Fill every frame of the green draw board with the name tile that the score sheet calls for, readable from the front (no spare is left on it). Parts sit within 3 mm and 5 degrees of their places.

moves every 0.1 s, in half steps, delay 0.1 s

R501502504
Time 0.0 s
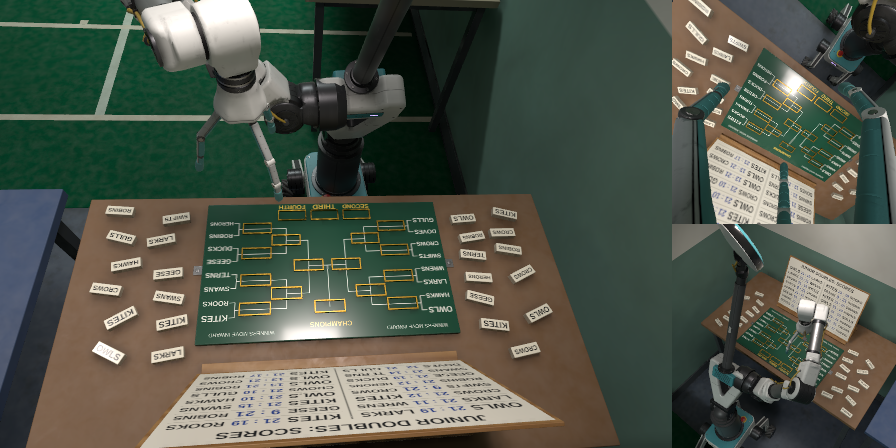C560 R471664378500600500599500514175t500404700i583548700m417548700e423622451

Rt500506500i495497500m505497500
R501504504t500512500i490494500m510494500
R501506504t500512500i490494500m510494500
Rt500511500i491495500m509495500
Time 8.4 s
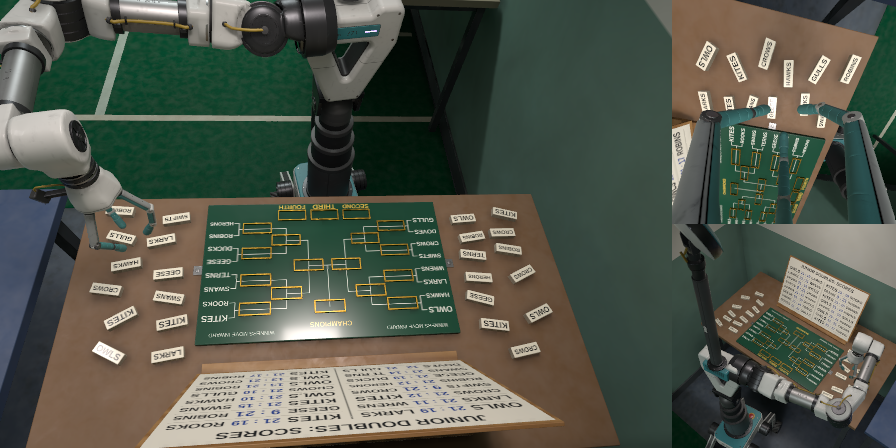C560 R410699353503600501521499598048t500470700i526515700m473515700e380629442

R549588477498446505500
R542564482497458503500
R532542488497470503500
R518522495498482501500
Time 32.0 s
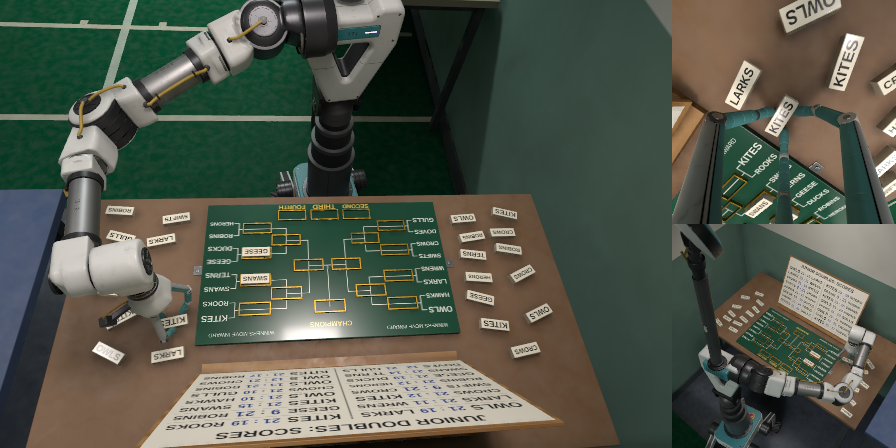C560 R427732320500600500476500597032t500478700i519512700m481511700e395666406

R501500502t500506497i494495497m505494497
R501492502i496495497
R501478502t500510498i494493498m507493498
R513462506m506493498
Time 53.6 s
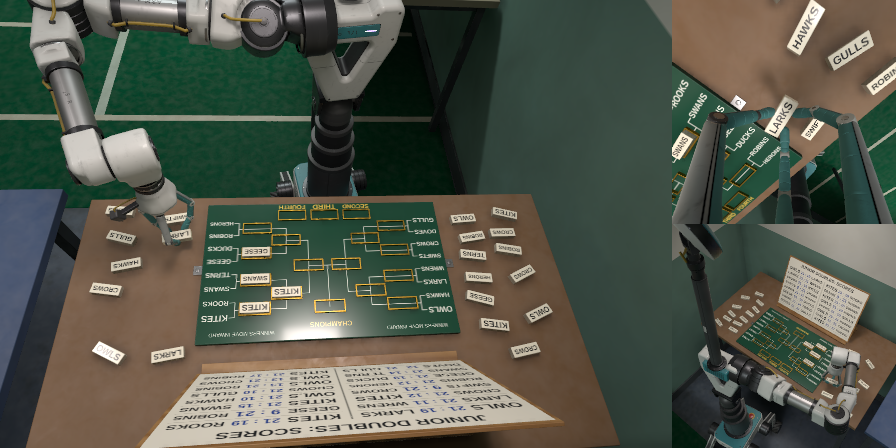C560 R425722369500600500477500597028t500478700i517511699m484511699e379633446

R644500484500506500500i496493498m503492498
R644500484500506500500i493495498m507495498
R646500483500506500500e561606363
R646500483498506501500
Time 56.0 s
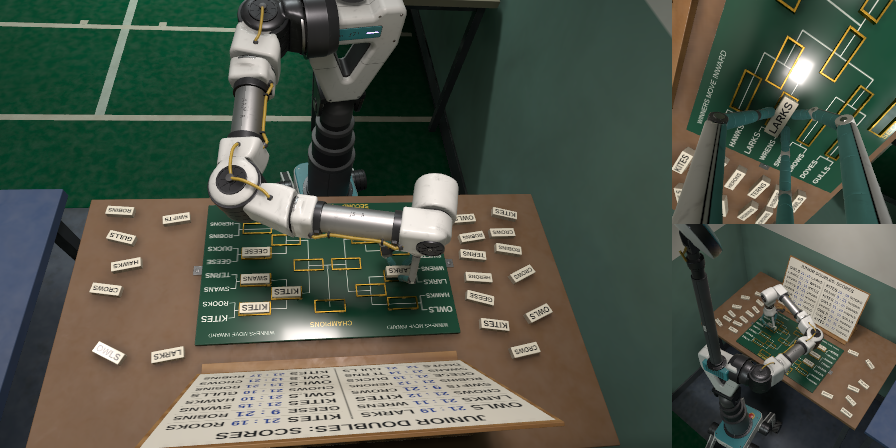C560 R556724350499600499494501600025t500478700i514511698m486511698e469663365

hold
hold
hold
hold
hold
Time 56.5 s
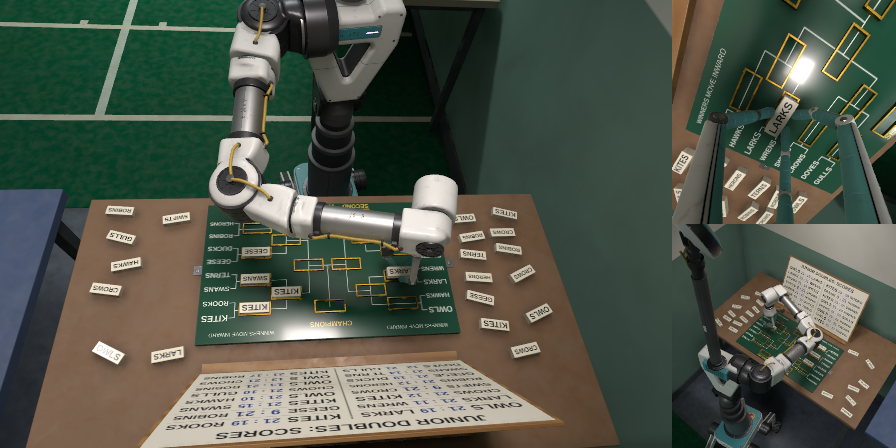C560 R556725350500600498494502600025t500478700i514511698m486511698e469663365

R501508504
R502516506501498502500
R500520506
R501518504
R501516502
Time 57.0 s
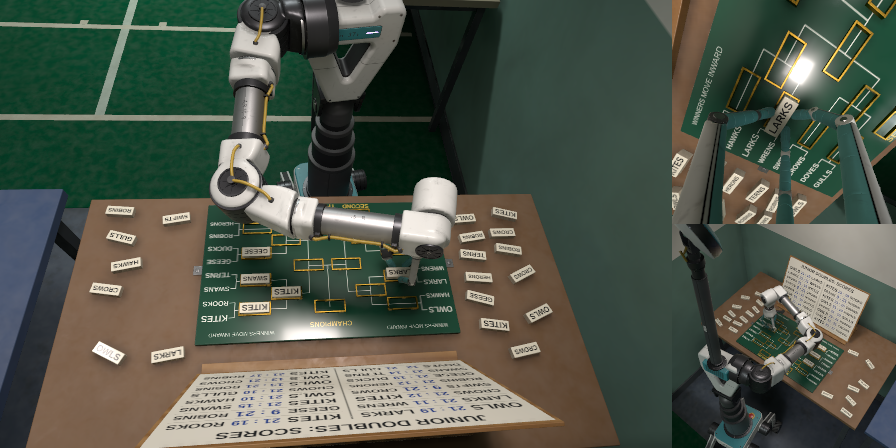C560 R556727351499600499494501600025t500478700i514511698m486511698e469664365

R501514502
R501510504i497494498
hold
hold
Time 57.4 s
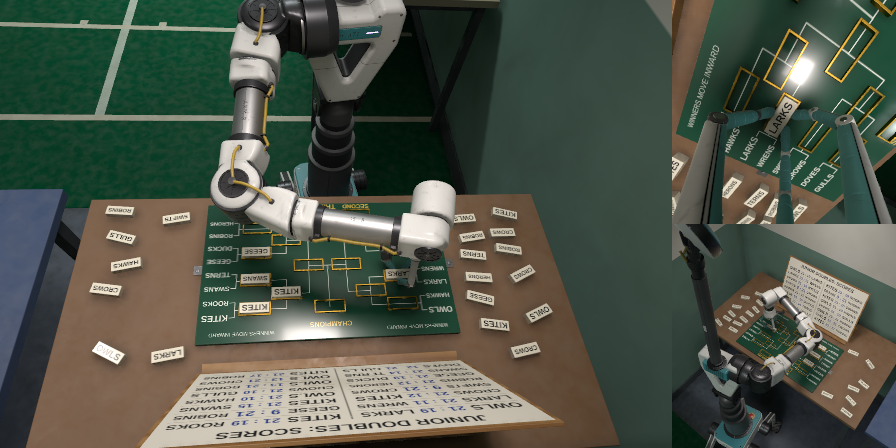C560 R556729351499600499494501600025t500478700i513511698m486511698e469665365

R501502504
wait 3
Rt500505499i499497500m502497500
Rt500501500i500500501m500500501
Rt500499500i501501500m499501500
Rt500498500i502501500m498501500
Rt500498500i503501500m497501500
Rt500498500i503502500m497502500
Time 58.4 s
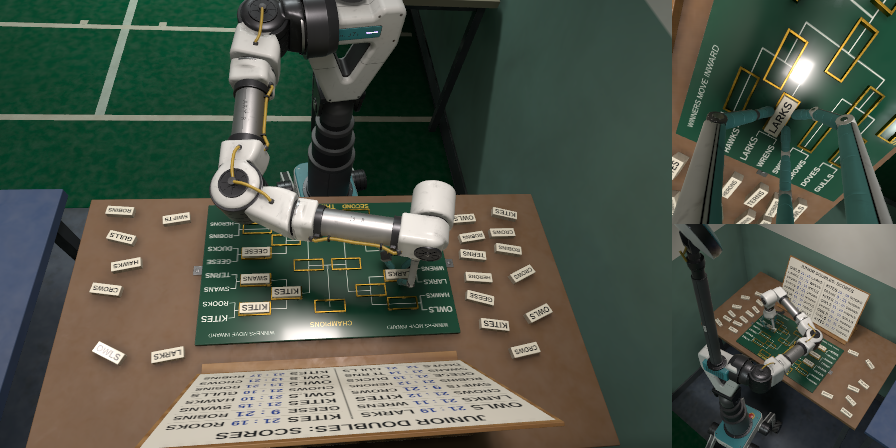C560 R556729351499600499494501600027t500476700i514511698m486511698e469665365

Rt500493500i511505501m489505501
Rt500494499i513505501m487505501
Rt500497499i512504501m488504501
Ri503500501m496500501
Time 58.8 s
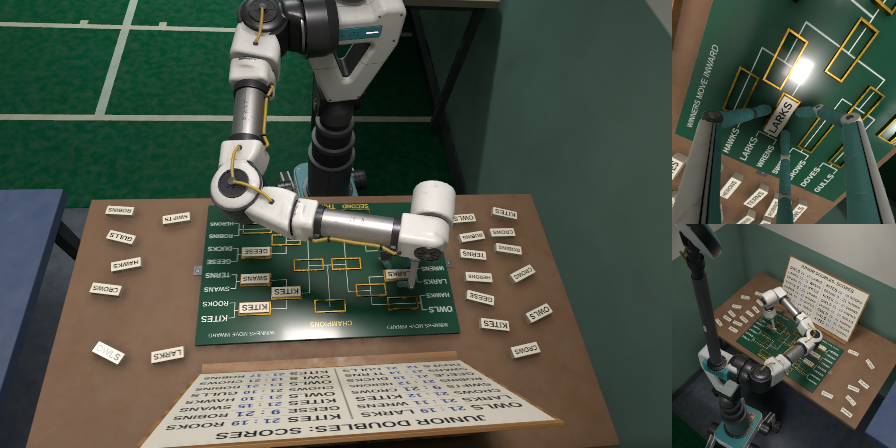C560 R556729351499600499494501600045t500470700i524516699m477515699e469666365

Rm501499501
hold
Ri499499500
hold
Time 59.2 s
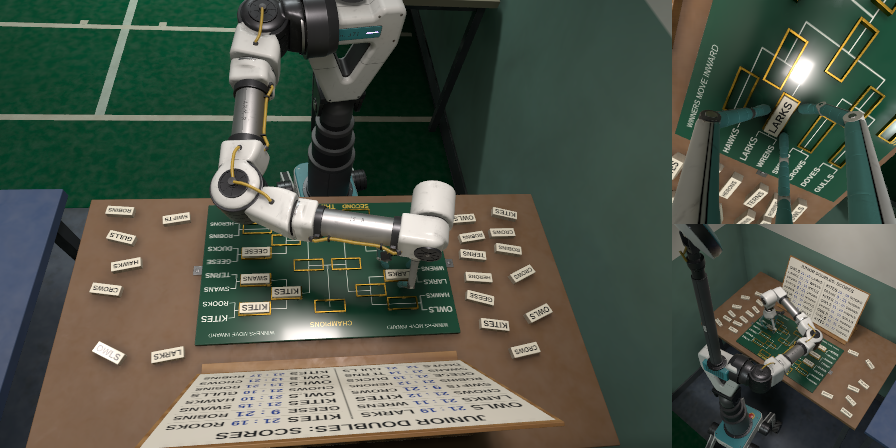C560 R556729351499600499494501600049t500470699i527516700m474515700e469666365

hold
R501486502
R496472501
R474462499500502500500
R445464497500504500500
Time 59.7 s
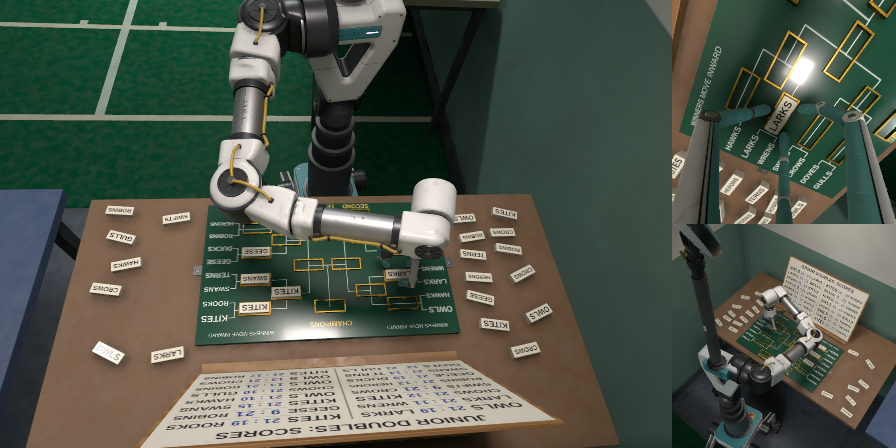C560 R556726351499600499494501600048t500470699i527515700m474515700e469665365

R409476492500508500500
R384488488500510500500
R370496483500512500500
R364500481500512500500
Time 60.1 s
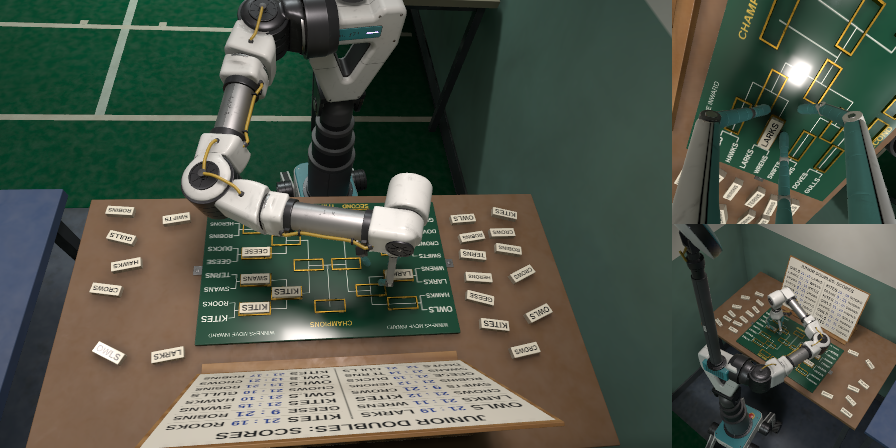C560 R541722349500600499498501600048t500470699i527515700m474515700e456663366

R364500481500512500500
R366500478501512502500
R367500478501512502500
R367500476501512502500
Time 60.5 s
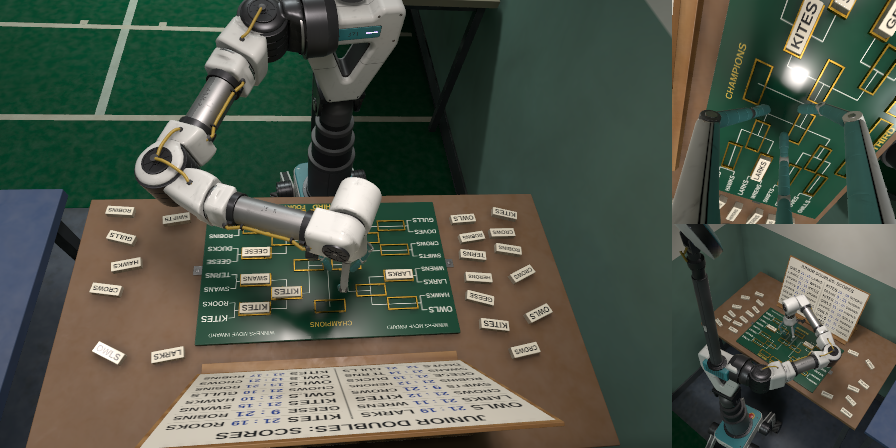C560 R517722345500600499505501600048t500470699i527515700m474515700e435662372

R365500472501512502500
R365500470500512500500
R366500470500512500500
R366500470500512500500
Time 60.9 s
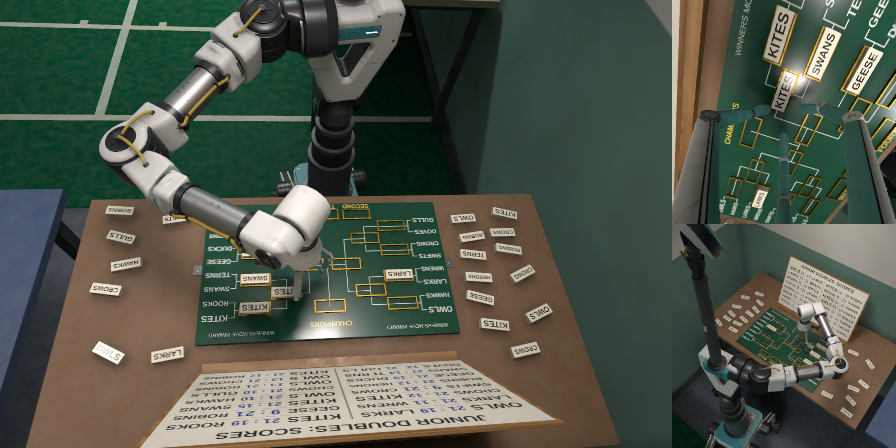C560 R495722340500600499512501599048t500470699i527515700m474515700e418661382

R368500467501512502500
R368500462501512502500
R370500462500512500500
R369500460500512500500
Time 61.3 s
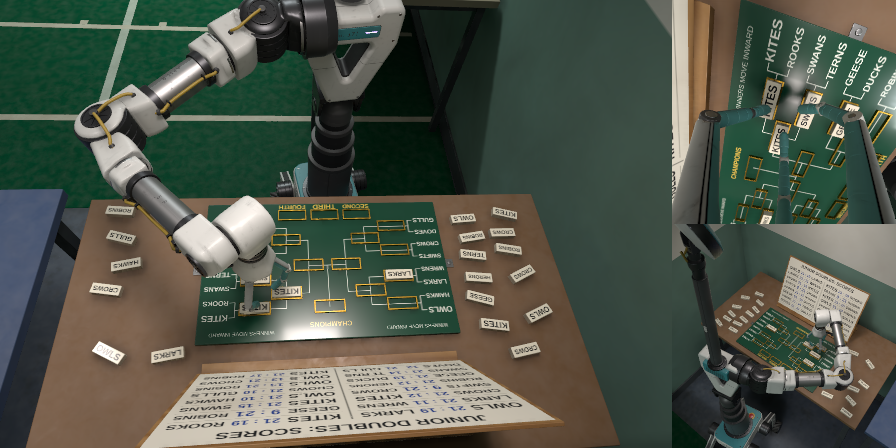C560 R472722334500600500519500598048t500470699i527515700m474515700e405658392

R369500460500512500500e470486533
R370500457500512500500e478486526
R370500455498512501500
R370500455499512503500
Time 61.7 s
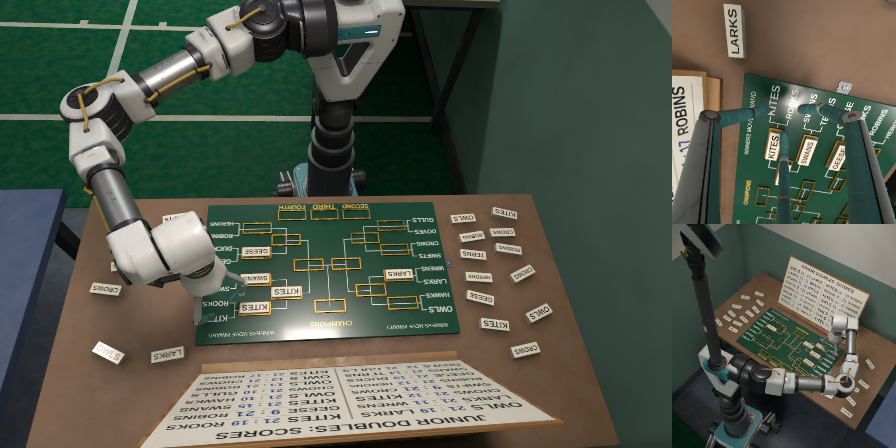C560 R450722326501600500526500597048t500470699i527515700m474515700e398656400

R372500455499512503500
R375500451499512503500
R374500450498512501500
R374498450498512501500
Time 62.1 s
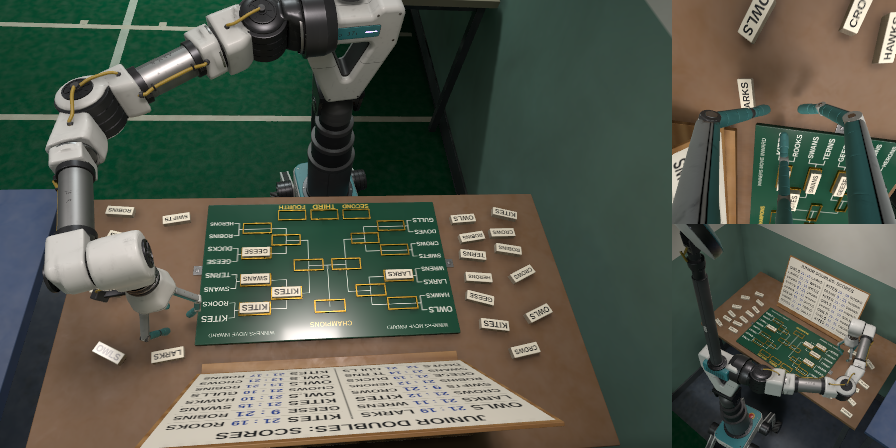C560 R428722318500600500533500595048t500470699i527515700m474515700e395654403

R378498450498512501500
R385500452498510501500
R400502457499510503500
R418504465499508503500
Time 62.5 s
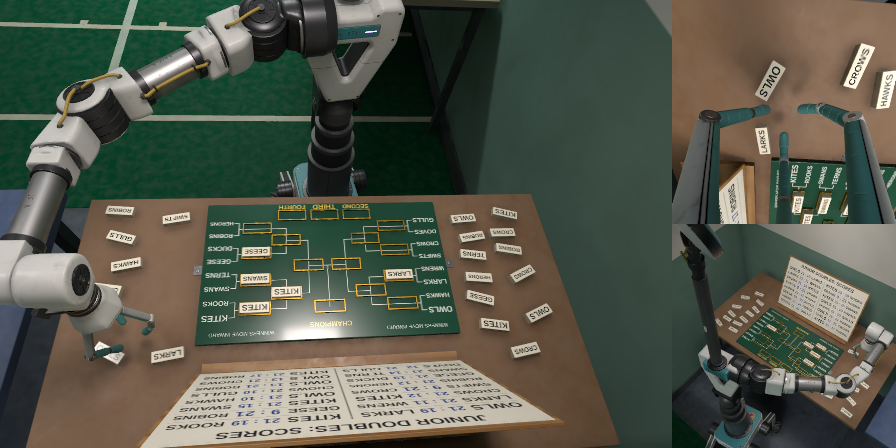C560 R407722309501600500539499592048t500470699i527515700m474515700e397654401

R447508478
R470514490
hold
hold
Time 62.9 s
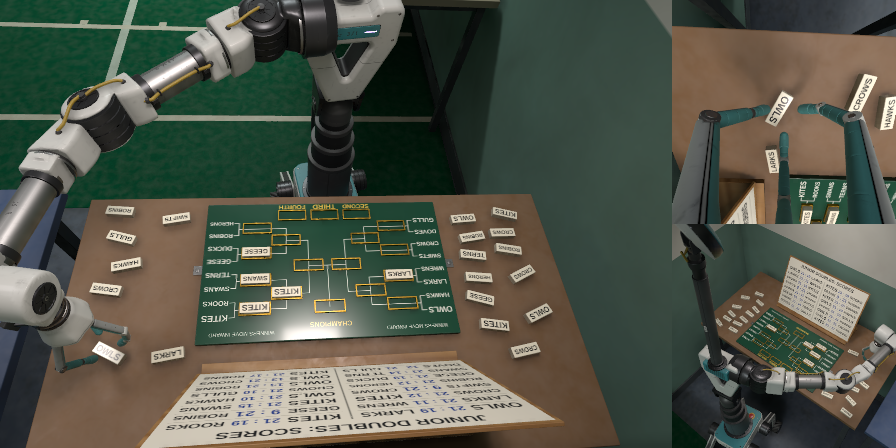C560 R398724304500600500541500591048t500470699i527515700m474515700e400654397

R501502504
hold
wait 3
R504512500
R506526498500502500500
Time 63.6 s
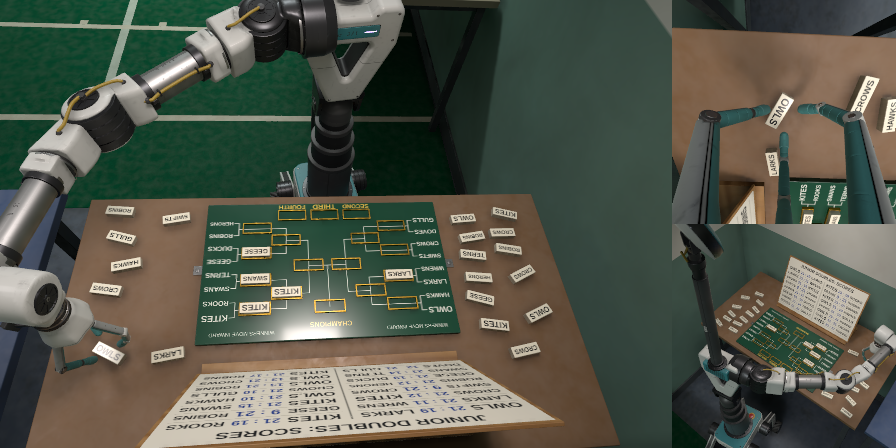C560 R397724304500600500541500591048t500470699i527515700m474515700e400654397

R507536497
R504536500
R503528503
R502520506
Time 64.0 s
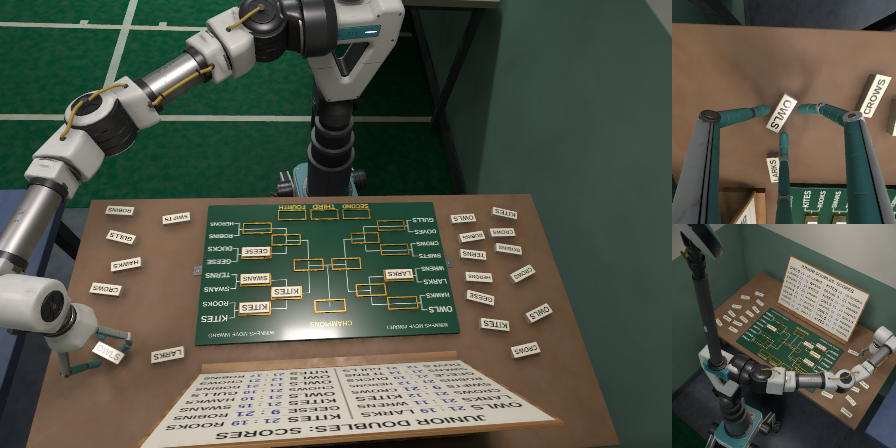C560 R398729303500600500542500591048t500470699i527515700m474515700e402656396

hold
hold
hold
hold
